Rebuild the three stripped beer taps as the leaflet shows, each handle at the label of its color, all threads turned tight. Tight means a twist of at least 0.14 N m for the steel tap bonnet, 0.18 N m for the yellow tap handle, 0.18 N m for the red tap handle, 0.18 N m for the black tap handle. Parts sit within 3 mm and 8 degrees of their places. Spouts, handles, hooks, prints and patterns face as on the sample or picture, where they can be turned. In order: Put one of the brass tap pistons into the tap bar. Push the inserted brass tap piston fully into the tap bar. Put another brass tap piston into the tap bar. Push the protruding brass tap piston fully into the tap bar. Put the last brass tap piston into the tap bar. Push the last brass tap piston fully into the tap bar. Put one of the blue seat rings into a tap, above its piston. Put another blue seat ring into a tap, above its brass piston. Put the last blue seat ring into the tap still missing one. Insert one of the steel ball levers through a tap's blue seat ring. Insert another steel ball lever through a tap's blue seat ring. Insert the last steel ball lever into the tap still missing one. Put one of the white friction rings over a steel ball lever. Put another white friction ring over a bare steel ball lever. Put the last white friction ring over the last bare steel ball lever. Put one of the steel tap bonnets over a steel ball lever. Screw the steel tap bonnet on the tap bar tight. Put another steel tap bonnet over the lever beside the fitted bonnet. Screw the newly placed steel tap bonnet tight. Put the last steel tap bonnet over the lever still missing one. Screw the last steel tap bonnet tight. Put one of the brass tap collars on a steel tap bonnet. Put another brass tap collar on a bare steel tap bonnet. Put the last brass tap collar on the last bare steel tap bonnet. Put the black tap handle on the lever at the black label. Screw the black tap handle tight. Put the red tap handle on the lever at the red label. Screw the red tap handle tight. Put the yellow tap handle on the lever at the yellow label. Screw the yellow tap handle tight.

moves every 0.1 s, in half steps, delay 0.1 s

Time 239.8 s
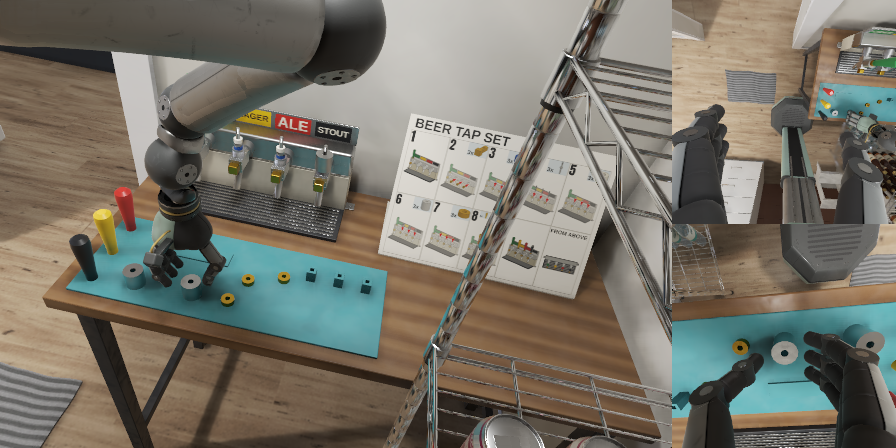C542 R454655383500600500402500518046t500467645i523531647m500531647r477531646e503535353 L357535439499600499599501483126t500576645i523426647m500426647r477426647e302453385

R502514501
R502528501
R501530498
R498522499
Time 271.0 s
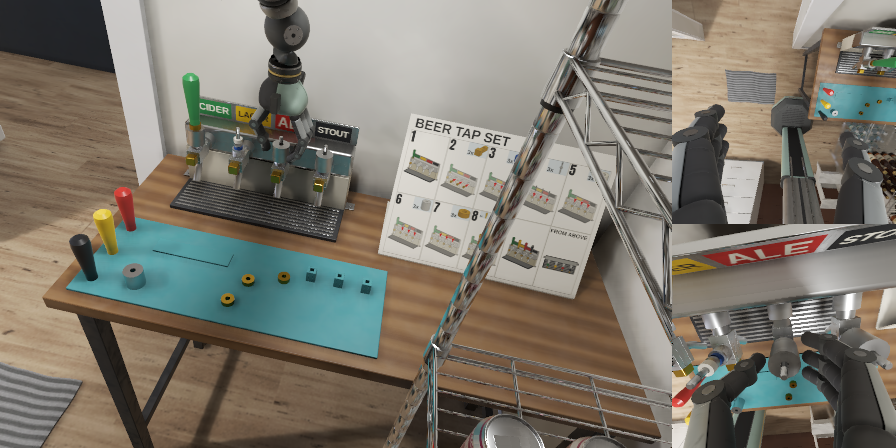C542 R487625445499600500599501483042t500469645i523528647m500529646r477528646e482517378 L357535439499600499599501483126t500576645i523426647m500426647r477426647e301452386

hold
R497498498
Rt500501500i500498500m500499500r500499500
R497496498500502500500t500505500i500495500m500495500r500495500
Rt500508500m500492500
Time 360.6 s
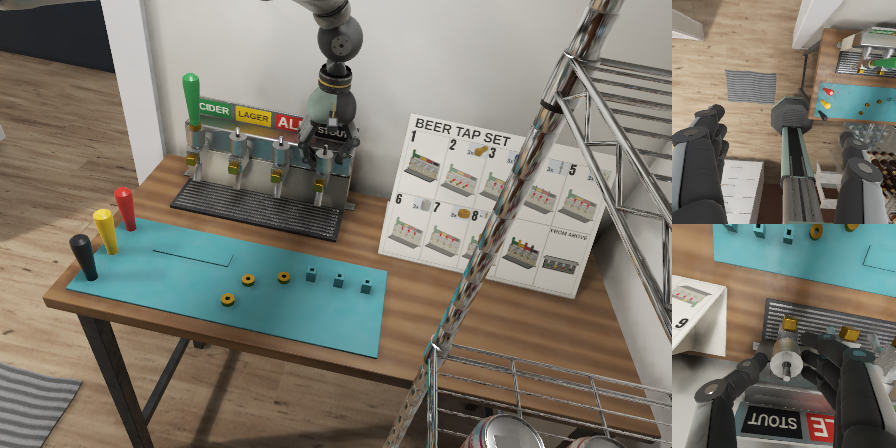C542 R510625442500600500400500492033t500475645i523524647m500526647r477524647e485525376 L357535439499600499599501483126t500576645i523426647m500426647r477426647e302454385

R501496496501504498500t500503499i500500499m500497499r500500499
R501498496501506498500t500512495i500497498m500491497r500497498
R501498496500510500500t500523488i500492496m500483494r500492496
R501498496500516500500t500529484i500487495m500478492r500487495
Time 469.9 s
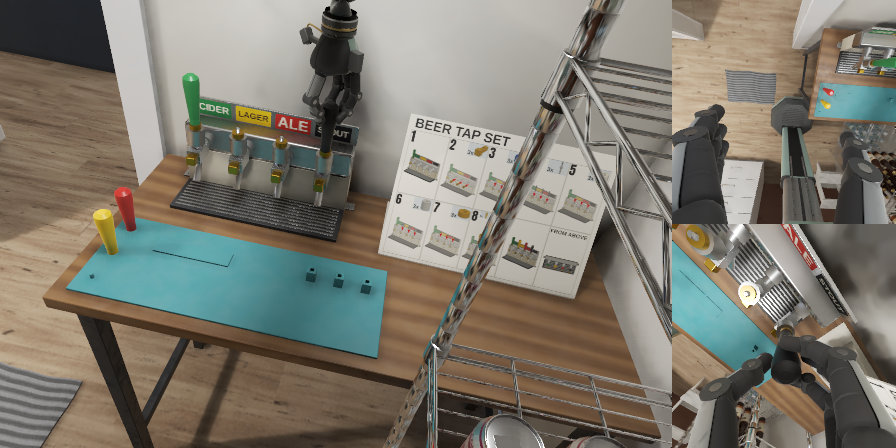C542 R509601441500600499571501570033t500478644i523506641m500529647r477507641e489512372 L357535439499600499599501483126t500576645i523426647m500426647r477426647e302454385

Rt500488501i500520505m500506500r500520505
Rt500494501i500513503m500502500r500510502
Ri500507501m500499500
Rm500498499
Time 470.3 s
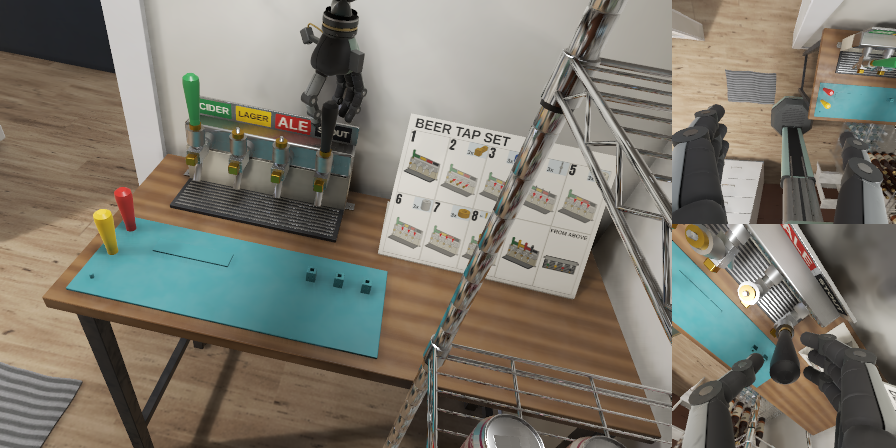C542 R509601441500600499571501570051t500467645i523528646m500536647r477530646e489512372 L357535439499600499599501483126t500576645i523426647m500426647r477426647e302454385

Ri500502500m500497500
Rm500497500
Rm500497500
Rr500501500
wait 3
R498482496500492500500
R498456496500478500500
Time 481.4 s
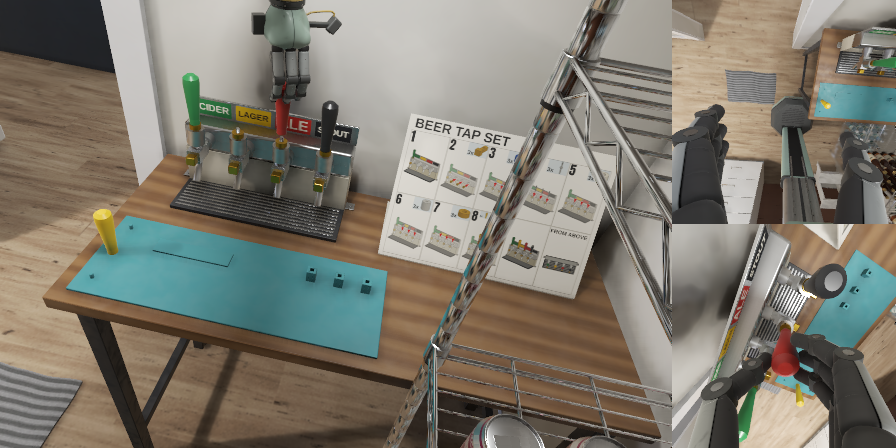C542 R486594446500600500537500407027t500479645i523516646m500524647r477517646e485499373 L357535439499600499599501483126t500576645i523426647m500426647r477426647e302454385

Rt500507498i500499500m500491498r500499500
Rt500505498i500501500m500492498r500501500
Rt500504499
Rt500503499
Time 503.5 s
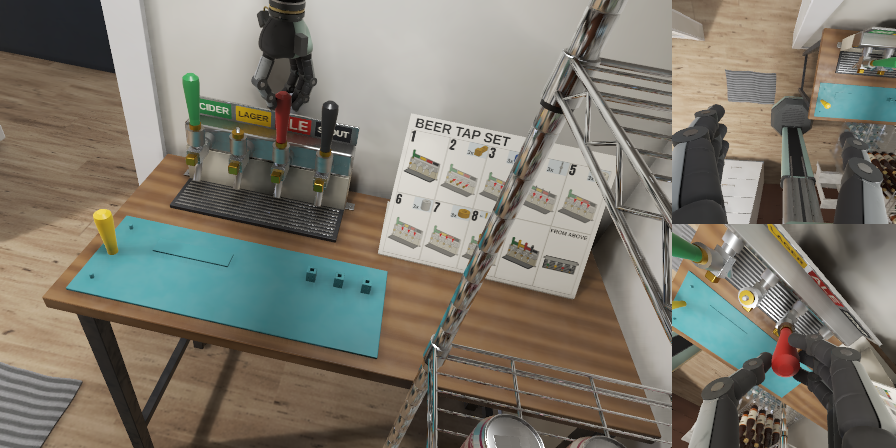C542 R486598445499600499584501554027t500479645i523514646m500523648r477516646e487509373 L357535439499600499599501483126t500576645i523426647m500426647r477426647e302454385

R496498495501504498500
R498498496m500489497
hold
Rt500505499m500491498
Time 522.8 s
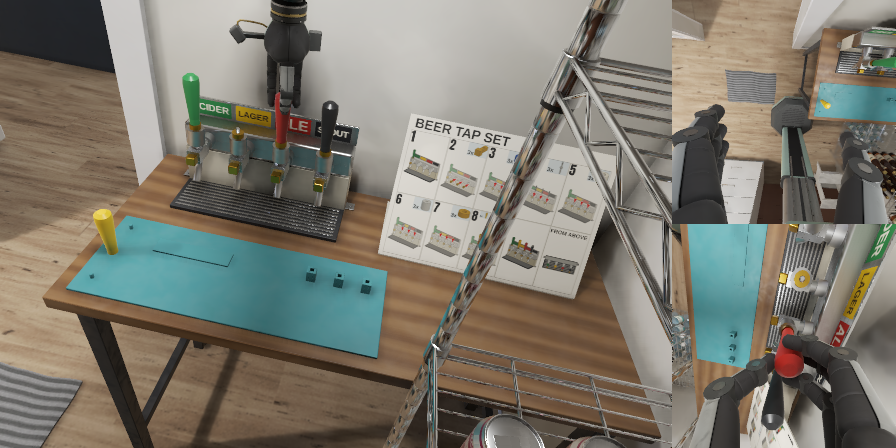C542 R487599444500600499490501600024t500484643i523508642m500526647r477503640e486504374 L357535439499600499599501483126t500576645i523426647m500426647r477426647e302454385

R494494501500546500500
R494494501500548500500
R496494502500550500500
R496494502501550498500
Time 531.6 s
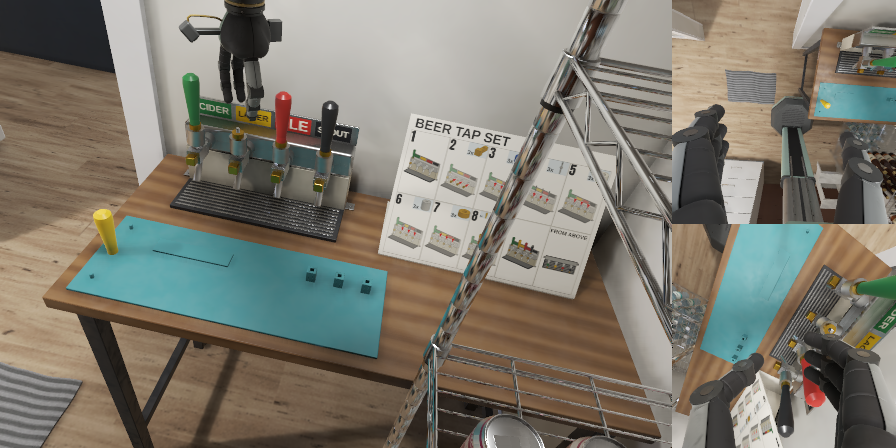C542 R468595426501600500451501587046t500467645i523531646m500531646r477531646e495498363 L357535439499600499599501483126t500576645i523426647m500426647r477426647e302454385

R408550464499462502500e478514529
R411548464499462502500
R411550464500462500500
R413550465500462500500
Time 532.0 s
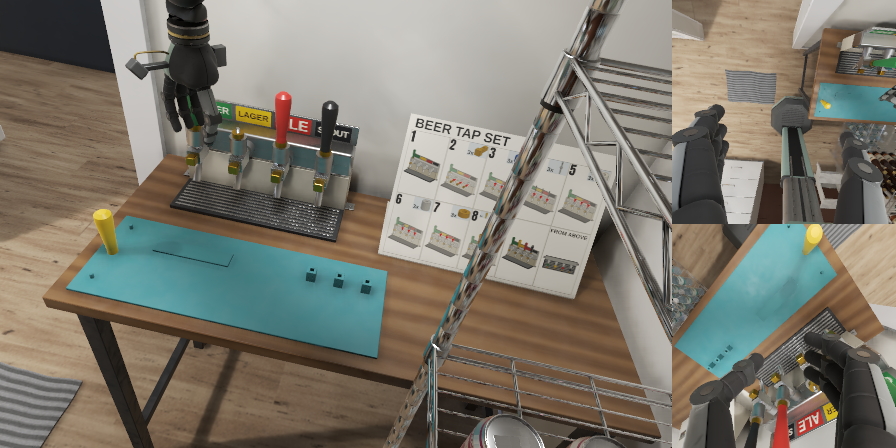C542 R448607419501600499428501569046t500467645i523531646m500531646r477531646e490502369 L357535439499600499599501483126t500576645i523426647m500426647r477426647e302454385

R414550466501462503500
R413550465501462503500e452524542
R410550465500460500500
R414550466500462500500
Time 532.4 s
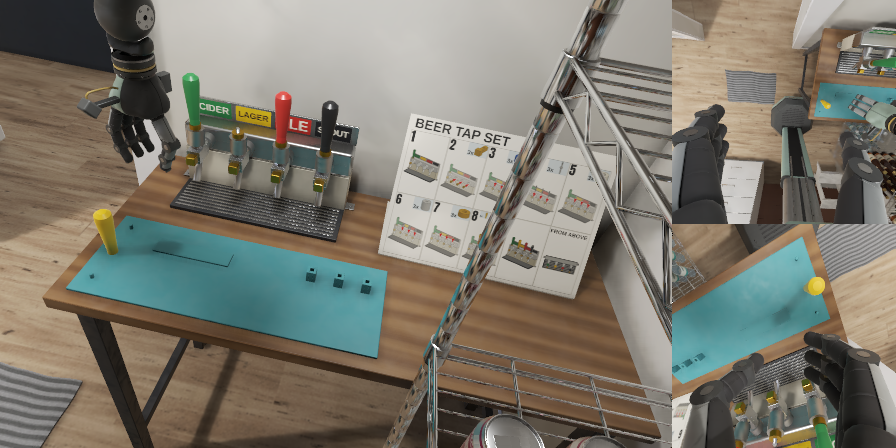C542 R429618412501600500411501545046t500467645i523531646m500531646r477531646e481507378 L357535439499600499599501483126t500576645i523426647m500426647r477426647e302454385

R416552467500462500500
R424554470502466501500
R444556476502474501500
R464554482500484500500e461536522
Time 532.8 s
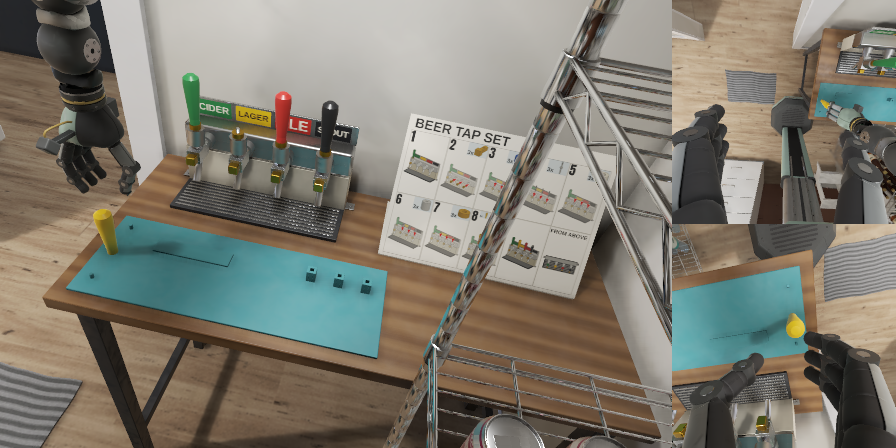C542 R413631406501600500402501521046t500467645i523531646m500531646r477531646e469516386 L356535439499600499599501483126t500576645i523426647m500426647r477426647e302454385

R481544492500492500500e475526515
R493532495 Le505502503
R499516497
hold
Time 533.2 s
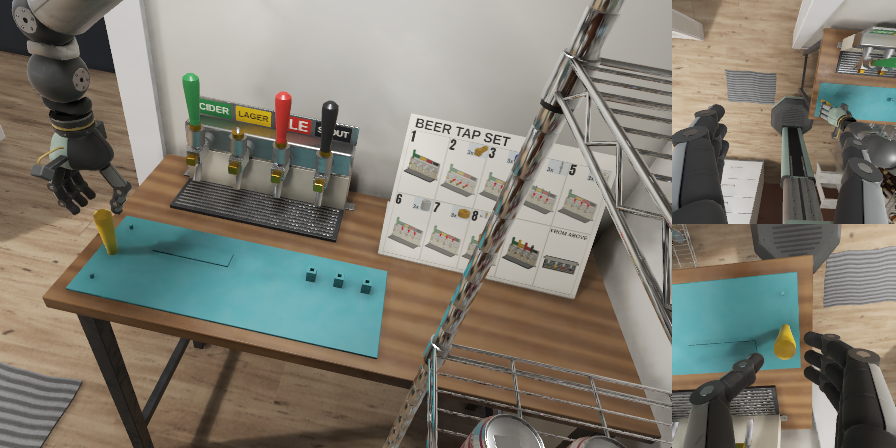C542 R410638405501600500402501518046t500467645i523531646m500531646r477531646e465520388 L356535439499600499599501483126t500576645i523426647m500426647r477426647e302454385

hold
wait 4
R501498498
R503498499
hold
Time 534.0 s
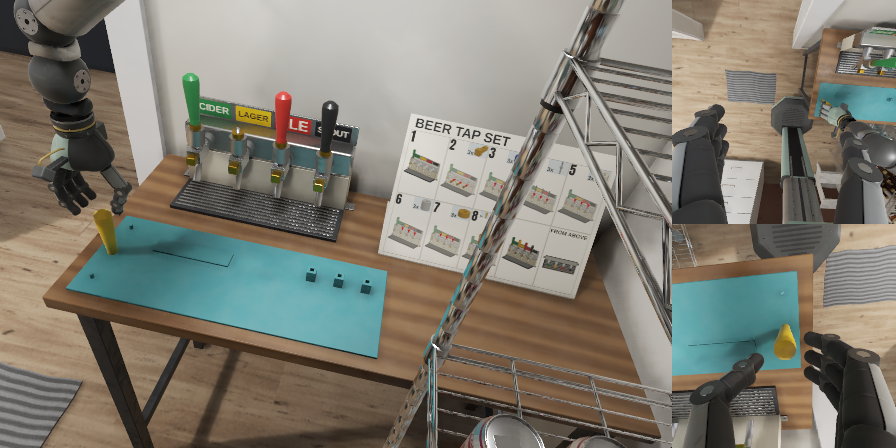C542 R410638405501600500402501518046t500467645i523531646m500531646r477531646e464520388 L356535439499600499599501483126t500576645i523426647m500426647r477426647e302454385

hold
hold
R501520496
R499538494501500503500e502542497
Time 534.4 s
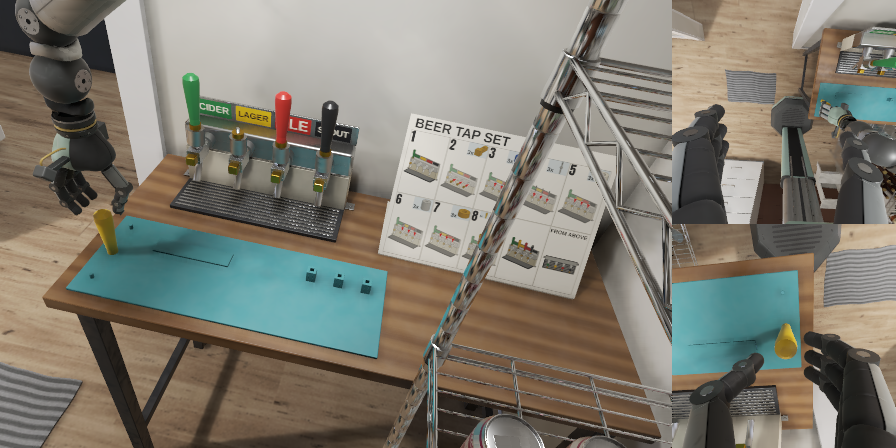C542 R411640405501600500402501518046t500467645i523531646m500531646r477531646e464521388 L356535439499600499599501483126t500576645i523426647m500426647r477426647e302454385

R498538496e510548492
R501528498e503536495
R501516498e499524497
hold
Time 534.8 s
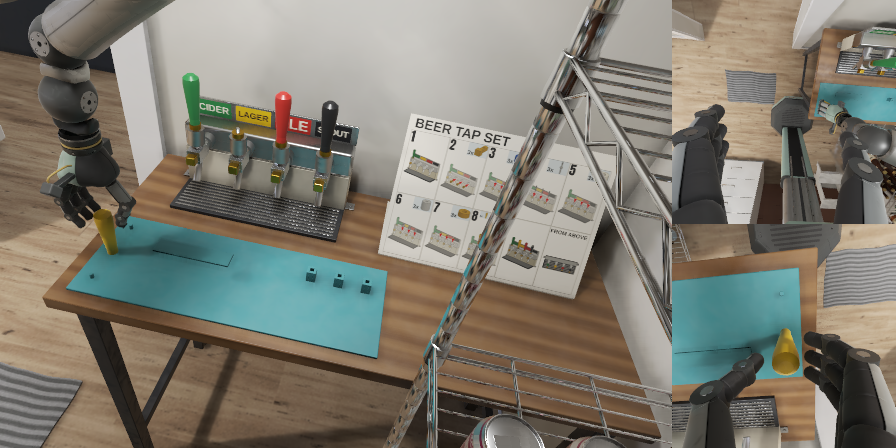C542 R411647405500600500402500518046t500467645i523531646m500531646r477531646e466528387 L356535439499600499599501483126t500576645i523426647m500426647r477426647e302454385

hold
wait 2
Rt500502500i500499500m500499500r500499500
Rt500505500i500495500m500495500r500495500
Rt500508500i500492500m500492500r500492500
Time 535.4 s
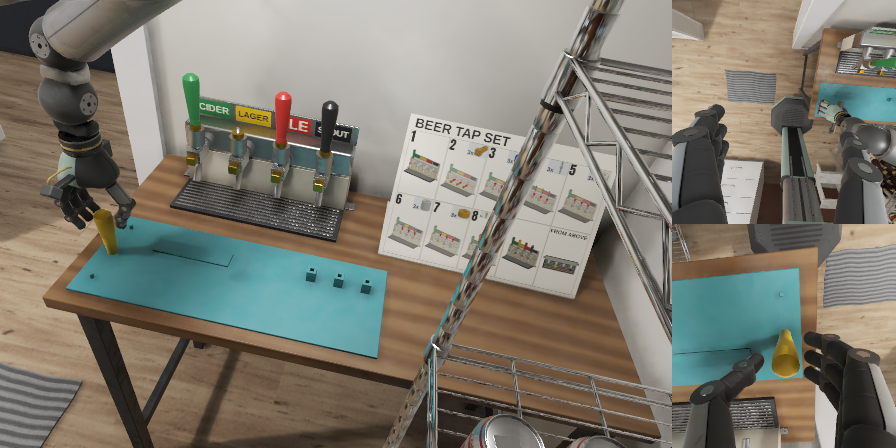C542 R411647405500600500402500518045t500468645i523531646m500531646r477530646e466529387 L356535439499600499599501483126t500576645i523426647m500426647r477426647e302454385

Rt500511500i500489500m500489500r500490500
Rt500503499i500499500m500499500r500499500
Rt500507498i500497499m500497499r500497499
Rt500511497i500496499m500495499r500496499
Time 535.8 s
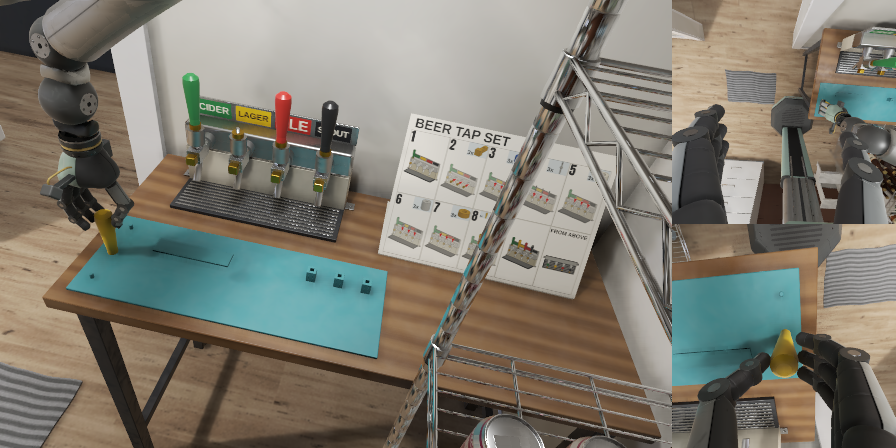C542 R411647405500600500402500518031t500476645i523523646m500524647r477523646e466529387 L356535439499600499599501483126t500576645i523426647m500426647r477426647e302454385

Rt500513496i500493498m500493498r500493498
R499494497t500510497m500492498r500495499
R499472497t500509497i500496499m500489497r500496499
R503446499500498500500m500487497
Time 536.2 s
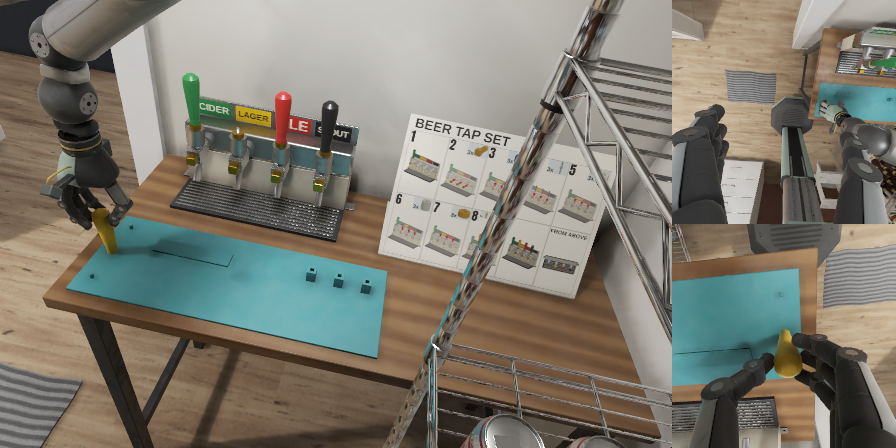C542 R410644405500600500402500518027t500481643i523517645m500526647r477517645e466528387 L356535439499600499599501483126t500576645i523426647m500426647r477426647e302454385

R511436505500488500500r500498500
R519440511500476500500i500499500
R526452515500468500500t500508498
R528466519498466499500e511464495
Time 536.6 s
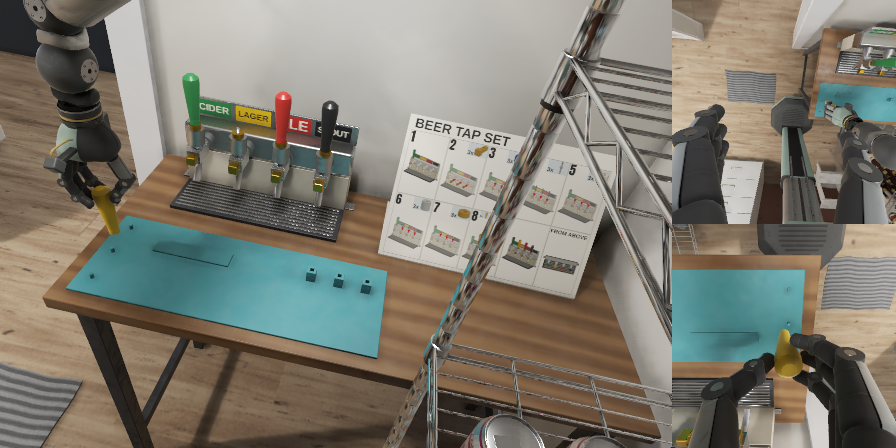C542 R414633407500600500400500505027t500481643i523515644m500526647r477515645e470520385 L356535439499600499599501483126t500576645i523426647m500426647r477426647e302454385

R531472519498464499500e505464496
R531470521500462500500
R531470521500464500500i500499500m500486496r500499500
R531472519500464500500
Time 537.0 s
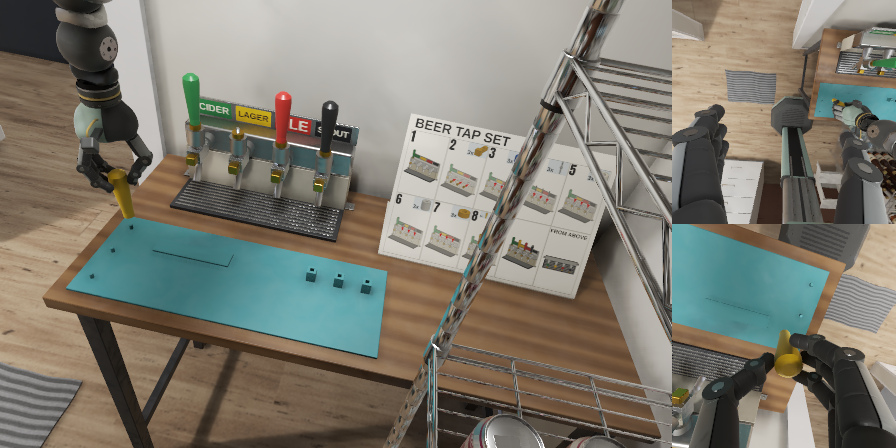C542 R421626412500600500403500475027t500481644i523515644m500526647r477515645e474511383 L356535439499600499599501483126t500576645i523426647m500426647r477426647e302454385

R531472519500464500500
R531472519500464500500
R531470519500464500500t500507498
R531470519500462500500t500506499i500500501m500486497r500501501
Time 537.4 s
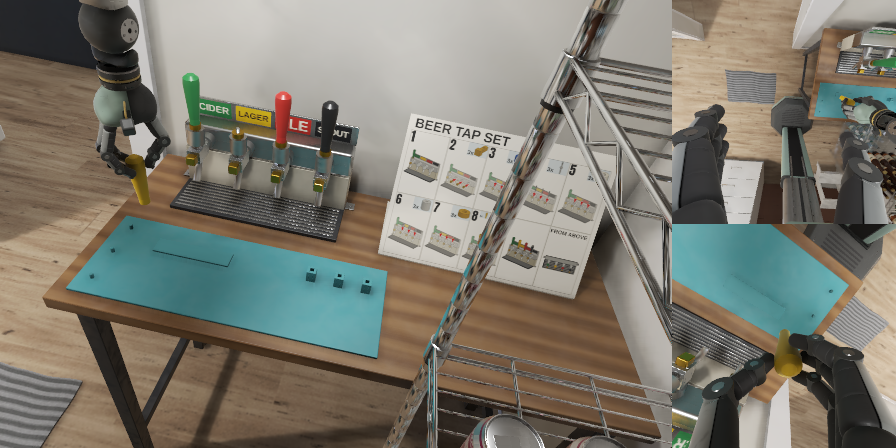C542 R428620417500600500414500449027t500481644i523514644m500526647r477514645e477505381 L356535439499600499599501483126t500576645i523426647m500426647r477426647e302454385

R530472520500462500500i500501501m500487497e515490489
R530472520500464500500t500506498m500489497e515494489
R531470519500464500500t500505498i500501500m500491498r500501500
R531470519500462500500t500503499i500502500m500492498r500502500
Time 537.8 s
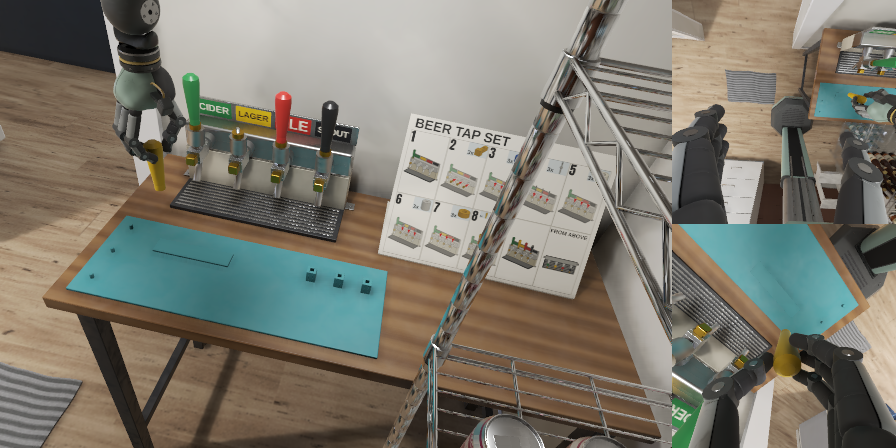C542 R434615421500600500429500430027t500480645i523515645m500525647r477515645e480503378 L356535439499600499599501483126t500576645i523426647m500426647r477426647e302454385

R528470519500464500500t500502499
R528470519500464500500i500502500m500493498e511494491
R531472519500464500500t500504499m500490498e514500490
R531472519500462500500t500507498i500499500m500490497r500499500e507494493
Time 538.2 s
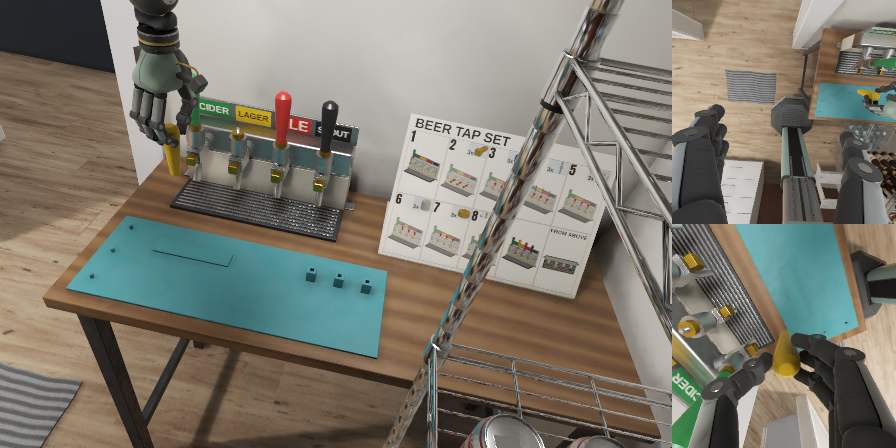C542 R442608426500600500454500411028t500479645i523517645m500524647r477517645e483500375 L356535439499600499599501483126t500576645i523426647m500426647r477426647e302454385

R530470520500462500500t500509497i500498500m500489497r500498500e506496495
R531470519500464500500e506498495
R529470518500464500500
R529470518501462498500t500507498m500491498
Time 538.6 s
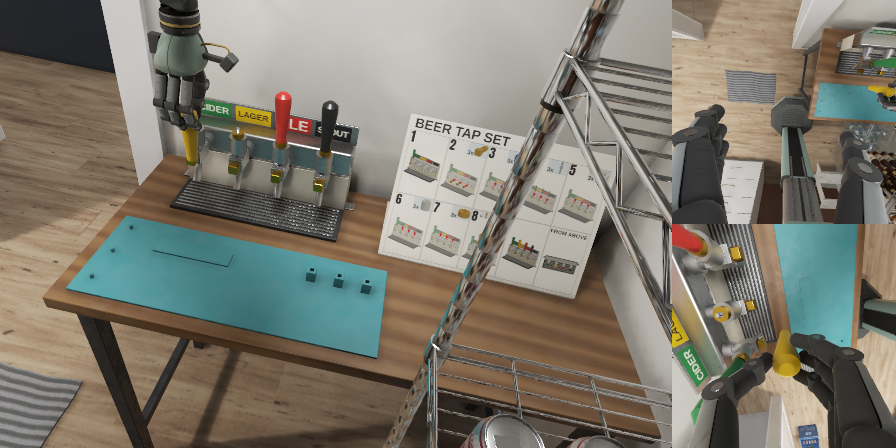C542 R448603430500600500477500403027t500480645i523516645m500524647r477515645e484498374 L357535439499600499599501483126t500576645i523426647m500426647r477426647e302454385

R528470519501462498500t500506498
R528472519500464500500t500505499i500501500m500491498r500501500e497494501
R530470520500464500500m500491498e500500500
R531472519500464500500t500504499
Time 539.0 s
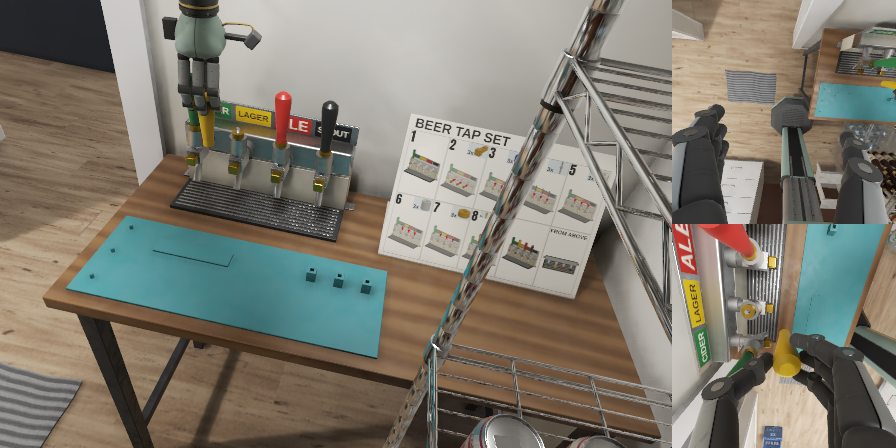C542 R455596435500600500505500400027t500480645i523516645m500524647r477515645e484495372 L356535439499600499599501483126t500576645i523426647m500426647r477426647e302454385

R530472523500464500500m500492498
R530476528500466500500t500504499i500501501r500501501
R525490541500472500500
R519504550501480498500r500501500
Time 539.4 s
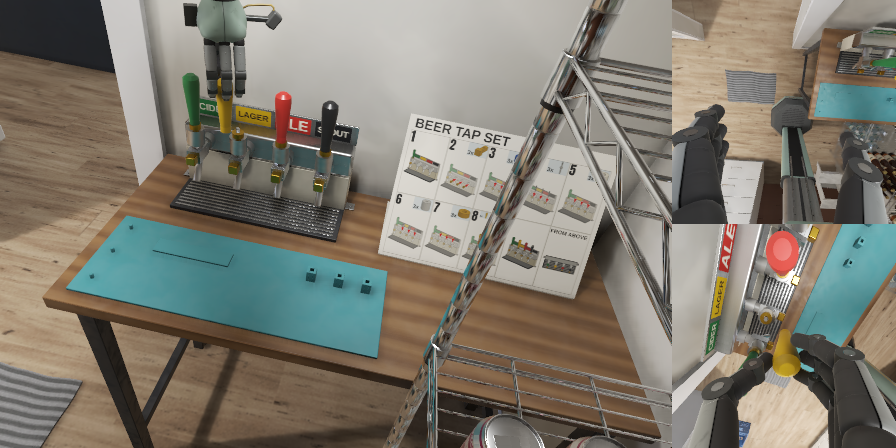C542 R462592442500600500533500406028t500479645i523517646m500524647r477517646e481493374 L357535439499600499599501483126t500576645i523426647m500426647r477426647e302454385

R511510544501490498500t500503499e467532533
R506510531i500501500m500493498r500501500
R503506514t500502499
Rt500503499m500492498
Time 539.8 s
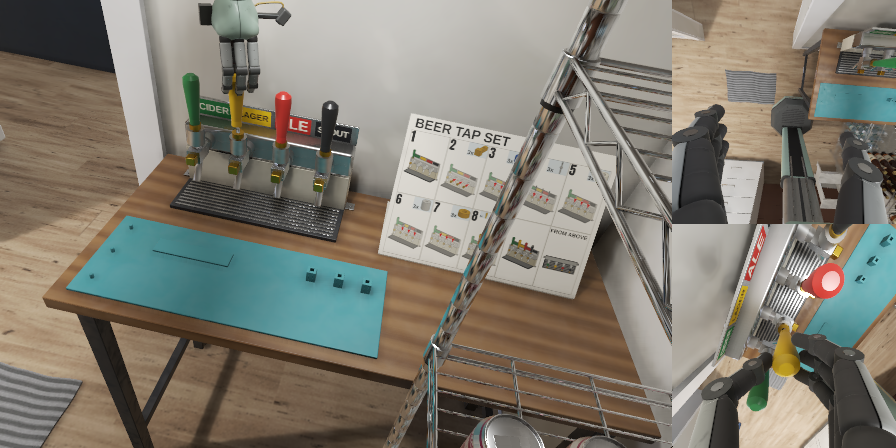C542 R464594450500600500537500407028t500479645i523517646m500524647r477517646e477497379 L356536439499600499599501483126t500576645i523426647m500426647r477426647e302454385

Rt500504499
R498496496502500501500t500506499i500499500m500492498r500499500
Rt500507498i500498499
Rm500491498
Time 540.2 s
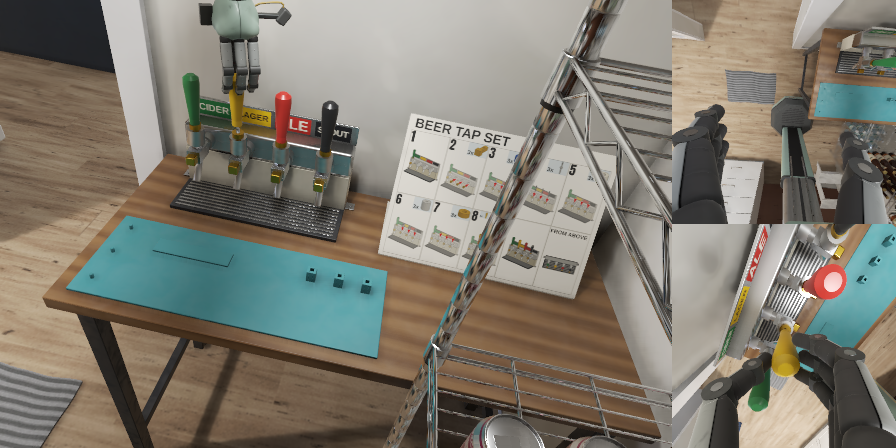C542 R464594450500600501537501407027t500479645i523518646m500524647r477517646e477498379 L356535439499600499599501483126t500576645i523426647m500426647r477426647e302454385

R499500497t500506498m500492498
Rt500505499
Rt500504499i500501501m500492498
R499498494
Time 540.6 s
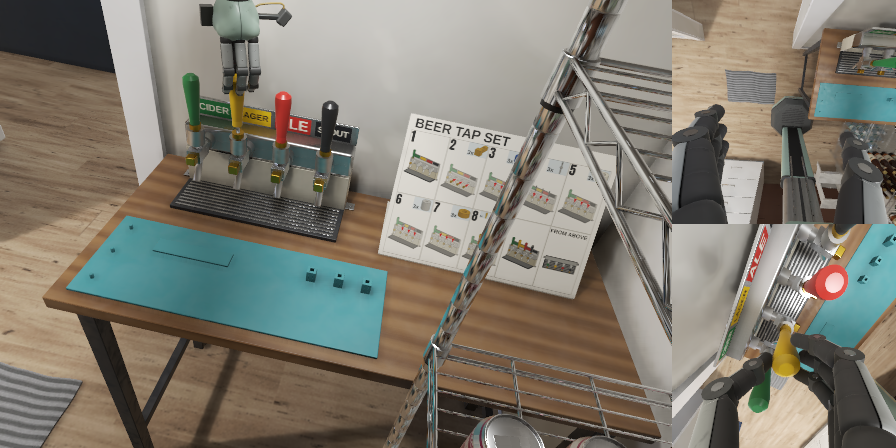C542 R464594450500600501537501407027t500479645i523516645m500524647r477517646e477498379 L357536439499600499599501483126t500576645i523426647m500426647r477426647e302454385

Rt500504499m500493498r500501500
R498498496t500503499
hold
Ri500501500m500494498
hold
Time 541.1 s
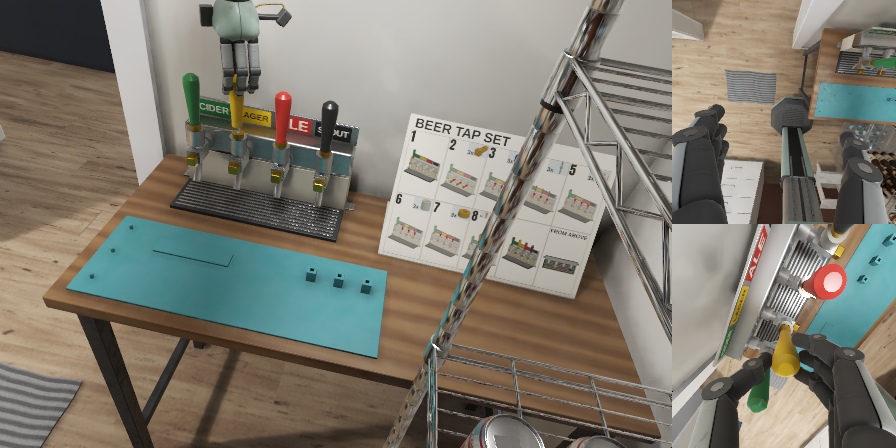C542 R464594449500600501537501407028t500478645i523518646m500524647r477517646e477498379 L357535439499600499599501483126t500576645i523426647m500426647r477426647e302454385

Rt500504499m500493498
Rt500505499i500499500
Rt500506498m500492498r500499499
hold
Rm500493498
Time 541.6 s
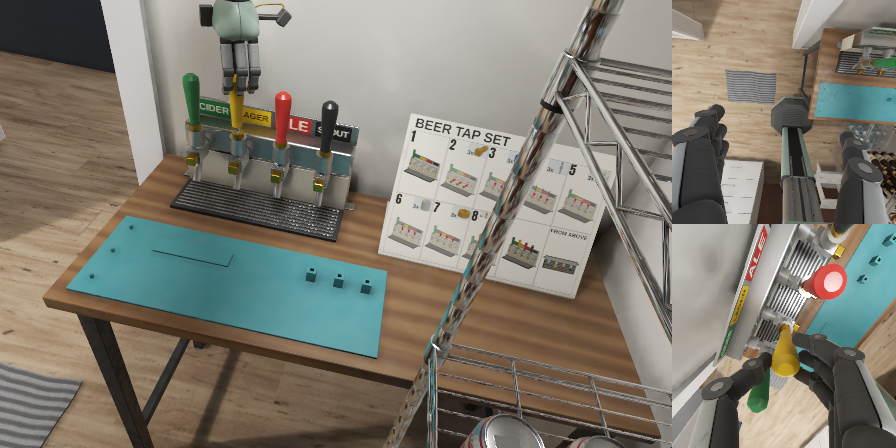C542 R464594449500600501537501407028t500478645i523518646m500524647r477517646e477498379 L357535439499600499599501483126t500576645i523426647m500426647r477426647e302454385

Rt500505499r500500501
hold
Rm500491498
R497496498m500492499
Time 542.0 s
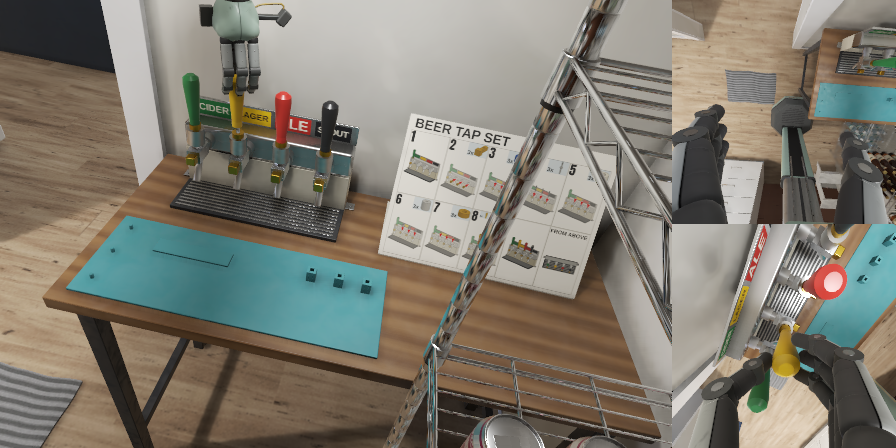C542 R464594449500600501537501407028t500479645i523517646m500524647r477517646e477498379 L357535439499600499599501483126t500576645i523426647m500426647r477426647e302454385

Rt500504499m500493499r500501500
Rt500503499i500501500
Rt500502499m500494498
Rr500501500
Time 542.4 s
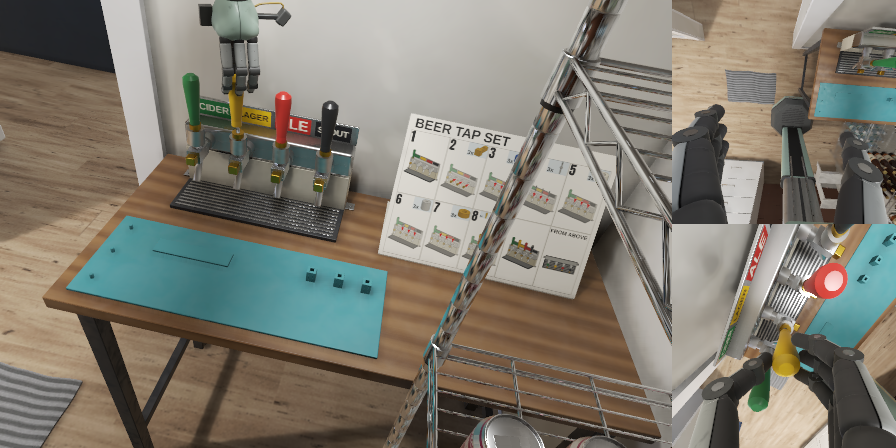C542 R464594450500600501537501407028t500479645i523517646m500524648r477517646e477498379 L356535439499600499599501483126t500576645i523426647m500426647r477426647e302454385

Rt500502499i500501500m500495498r500501500
R499502497t500503499m500495499
R499506497t500506499i500499500m500493499r500499500
R499508497t500508498i500498499m500492498r500498499
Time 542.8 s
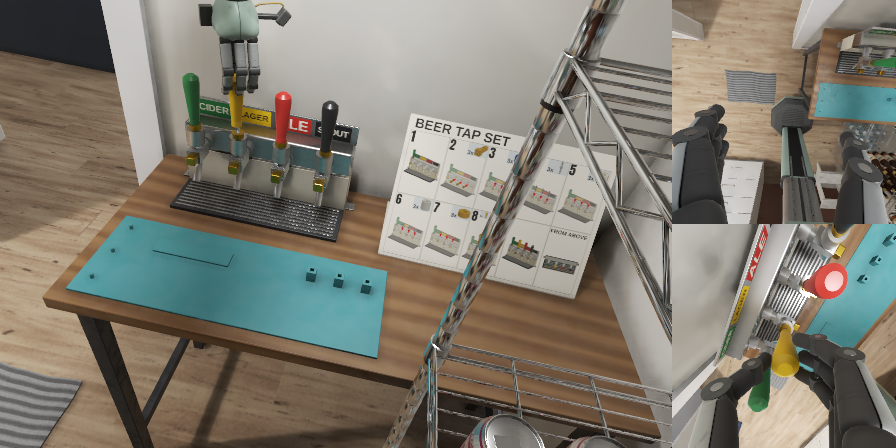C542 R464594450500600501537501407028t500478645i523518646m500523647r477518646e477498379 L357535439499600499599501483126t500576645i523426647m500426647r477426647e302454385

R499506497
R498506496t500506498m500493498
R498508496t500504498i500501500r500501500
R501508496t500503499m500493498
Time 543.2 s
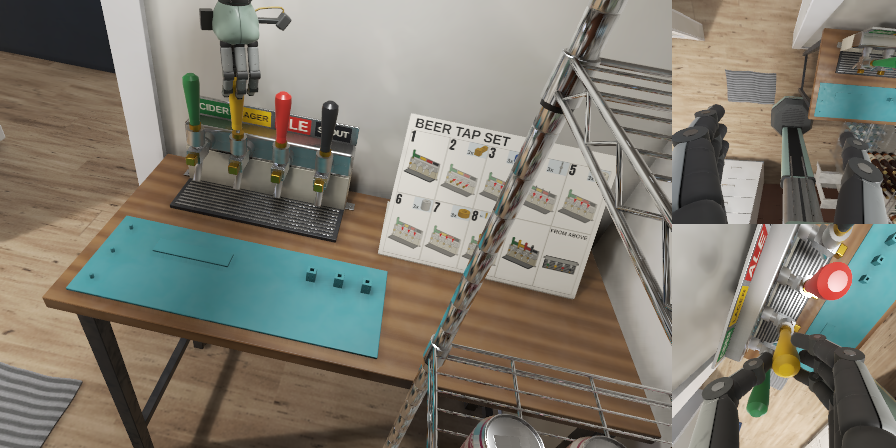C542 R464596450500600501537501407027t500479645i523517646m500524647r477517646e477499379 L356535439499600499599501483126t500576645i523426647m500426647r477426647e302454385

hold
Rt500506498i500499500m500491498r500499500
R499504497t500509498i500497500m500490498r500497500
Rt500510497
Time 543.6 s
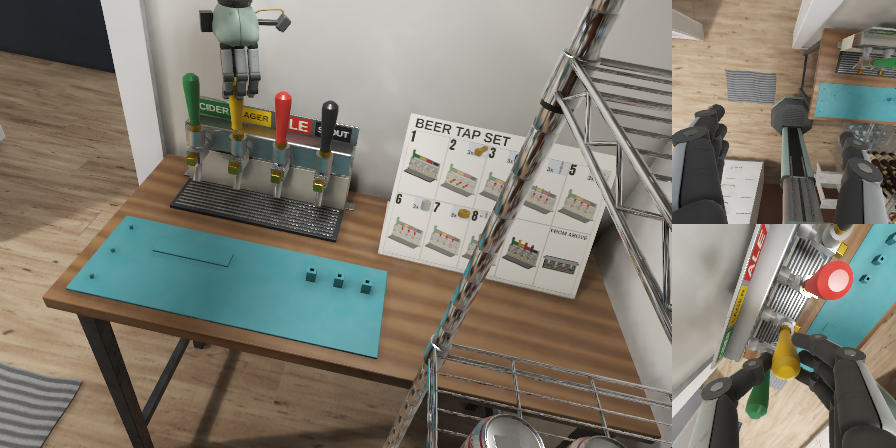C542 R464597450500600501537501407027t500479645i523517646m500523647r477517646e477499379 L356535439499600499599501483126t500576645i523426647m500426647r477426647e302454385

Rt500509498
Rt500506498m500491498
Rt500503499i500502500m500492498r500501500
R499502497t500501499m500493498r500503500
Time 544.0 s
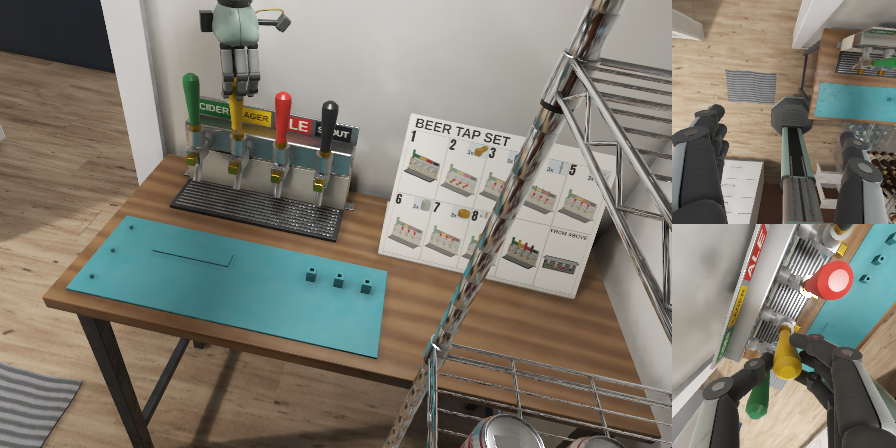C542 R464597450500600501537501407026t500481644i523515646m500524647r477515646e477499379 L356535439499600499599501483126t500576645i523426647m500426647r477426647e302454385

R499496497t500501500i500503501
R499488497m500494499
Rt500506499i500501500m500492498r500500501
R498492496t500508498i500498499m500491498r500498500
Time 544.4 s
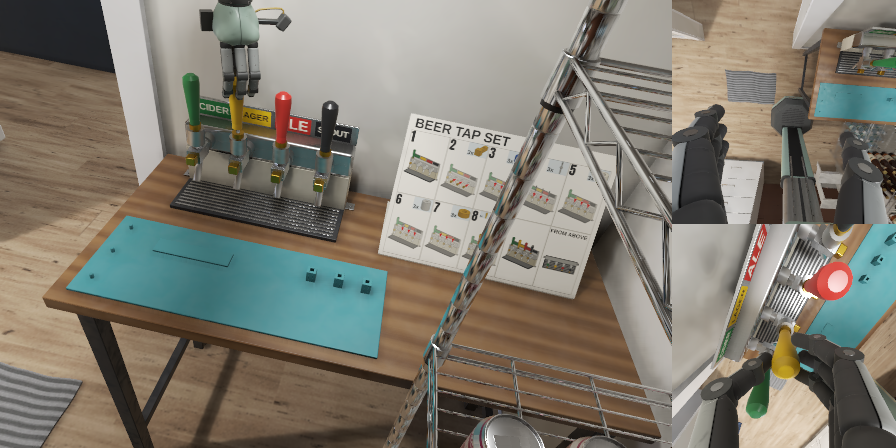C542 R464596450500600501537501407027t500478645i523517646m500523647r477517646e477499379 L357536439499600499599501483126t500576645i523426647m500426647r477426647e302454385

Rm500492498
Rt500506498i500499500r500499500
Rt500504499i500501500m500493498r500501500
Rt500503499
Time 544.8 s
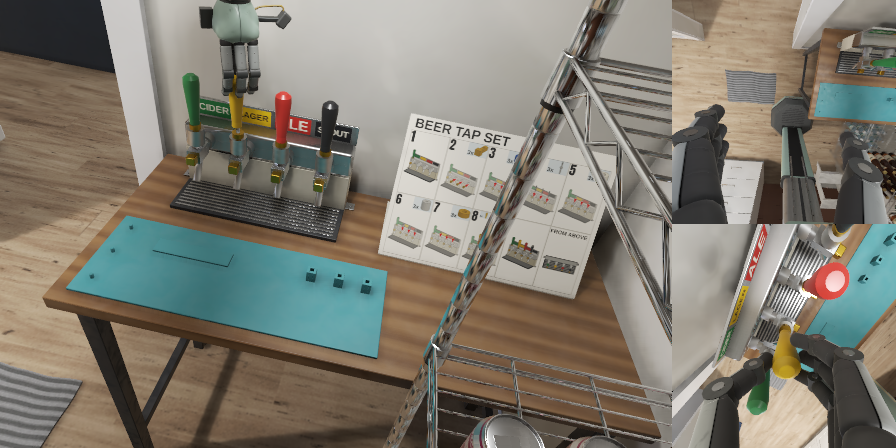C542 R464595450500600501537501407027t500479645i523516646m500524647r477516646e477498379 L356535439499600499599501483126t500576645i523426647m500426647r477426647e302454385

Rt500502499i500502500m500494498r500502500
Ri500502501m500494499
R498498496i500501501
R493500495t500506498i500499500m500492498r500499500
R491502496t500507498
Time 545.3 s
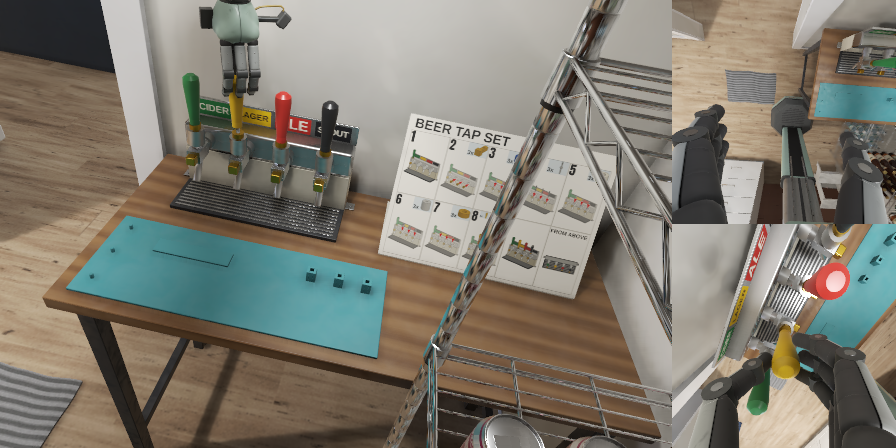C542 R464595450500600501537501407027t500478645i523518646m500524647r477518646e477498379 L357535439499600499599501483126t500576645i523426647m500426647r477426647e302454385

R492504497
R494506498t500506499
R497510498t500505499m500493498
R499510497t500504499
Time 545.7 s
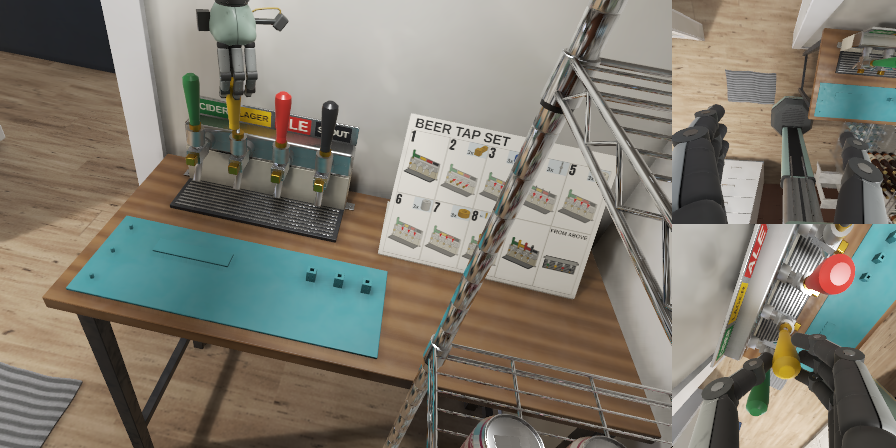C542 R463596450500600501537501407027t500479645i523517646m500524647r477517646e477499379 L356535439499600499599501483126t500576645i523426647m500426647r477426647e302454385

R501510496t500503499m500494499r500501500
Ri500501500
Rt500502499
hold
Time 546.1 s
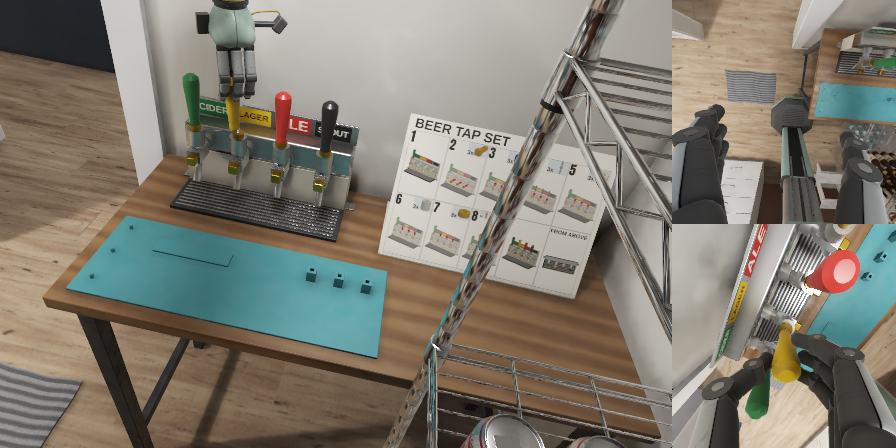C542 R463598450500600501537501407026t500479645i523517646m500523647r477517646e477500380 L356535439499600499599501483126t500576645i523426647m500426647r477426647e302454385

Rt500503499m500493499
Rt500506499i500499500r500499500
Rt500507498i500498499m500493498
Rr500498500
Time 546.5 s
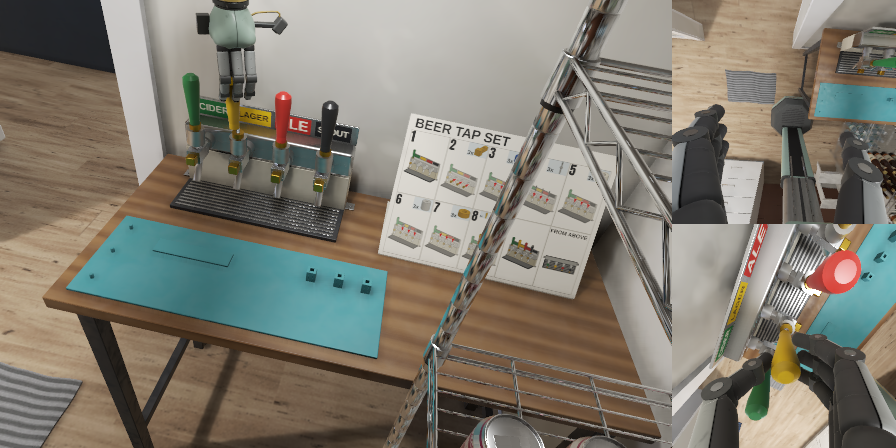C542 R463598450500600501537501407026t500479645i523518646m500523647r477517646e477500379 L356535439499600499599501483126t500576645i523426647m500426647r477426647e302454385

Rt500505499i500499500m500493498r500499500
R499494497t500504499i500500501m500494499
R499488497t500503499r500501500
R499490497t500503499i500501500
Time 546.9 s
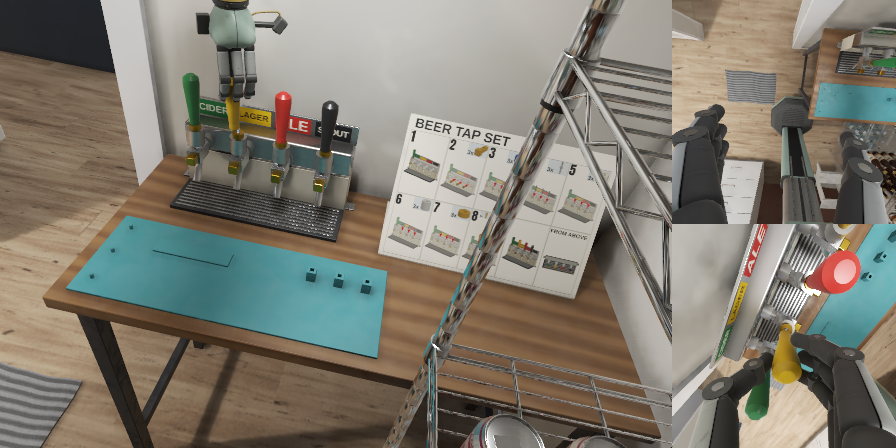C542 R463597450500600501537501407026t500480645i523517646m500523647r477516646e477499379 L356535439499600499599501483126t500576645i523426647m500426647r477426647e302454385

Rt500502499i500501500r500502500
Rm500495498
Rt500501500m500495499
Rt500503499m500494498
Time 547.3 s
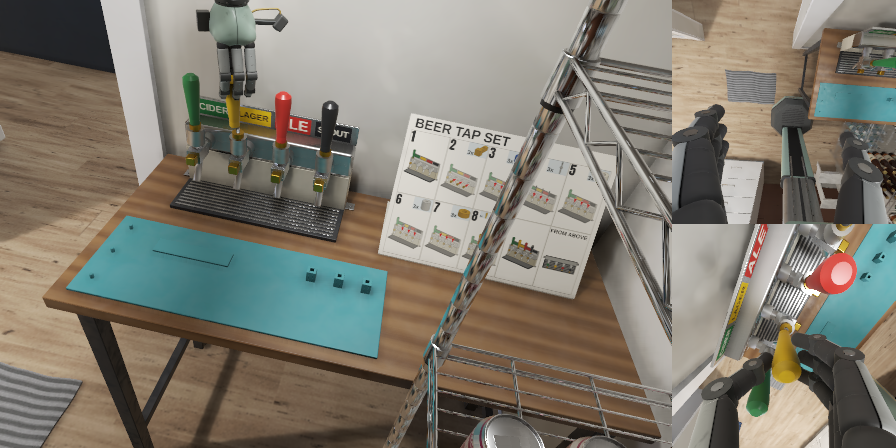C542 R463596450500600501537501407026t500479645i523517646m500523647r477518646e477499379 L357535439499600499599501483126t500576645i523426647m500426647r477426647e302454385

Rt500505499i500499500m500493498r500499500
Rt500506498
hold
Rt500505499
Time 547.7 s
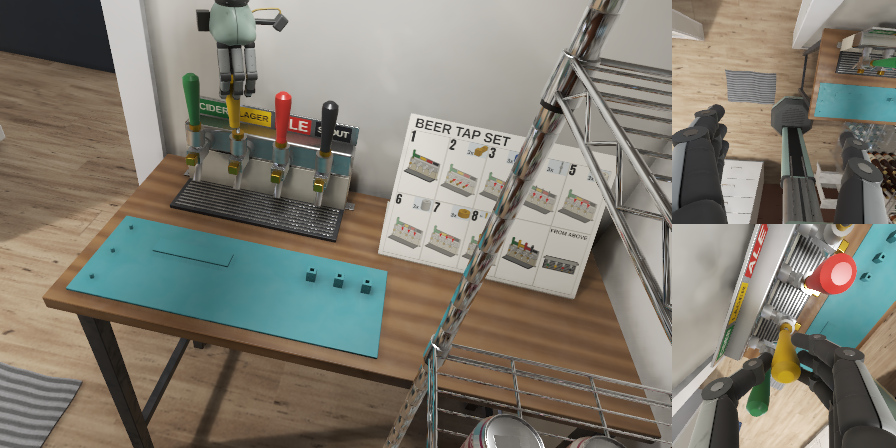C542 R463596450500600501537501407026t500479645i523517646m500523647r477517646e477499379 L356535439499600499599501483126t500576645i523426647m500426647r477426647e302454385

R503498495t500504499i500501500m500494499
R506500495
R505504496t500503499
R501508498m500494498r500501500
